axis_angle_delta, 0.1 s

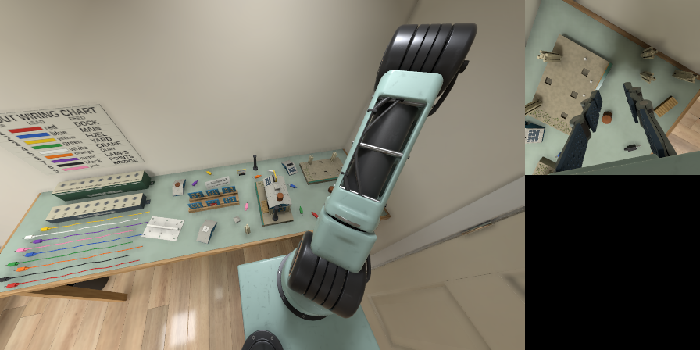R 421 -399 127, 10 -9 -99, -72 -69 -1, 40. Base. Head -11 52. Camera -6 120 740, 60 -12 -79, -20 -98 0

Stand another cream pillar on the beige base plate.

position: -3.9 -3.7 -0.3; rotation: -0.12 -0.13 0.98 10.3
base: 0.0 0.0 0.0
